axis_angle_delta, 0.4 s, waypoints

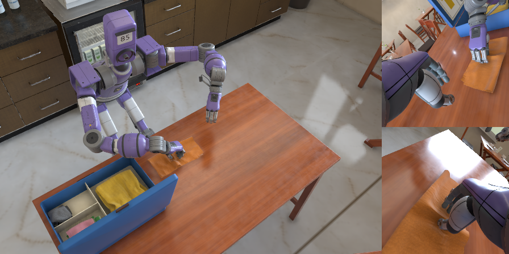R 559 13 15, 0 1 -100, 2 100 1, 24, tips 15 31 123, 21 72 125, 4 67 125, -13 66 121. L 566 233 173, 7 -7 -100, -70 71 -9, 30, tips 15 -25 124, 21 -69 125, 4 -70 125, -13 -70 121. Base. Camera 1401 -590 1486, -49 41 -77, 61 79 3

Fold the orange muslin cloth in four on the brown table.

right position: 0.0 -0.3 0.0; gripper: 2.6; thumb: 0.0 -0.2 0.1; index: 0.0 0.0 0.0; middle: 0.0 0.0 0.0; ring: 0.0 0.0 0.0
left gripper: 3.0; thumb: 0.0 0.0 0.0; index: 0.0 0.0 0.0; middle: 0.0 0.0 0.0; ring: 0.0 0.0 0.0
base: 0.0 0.0 0.0
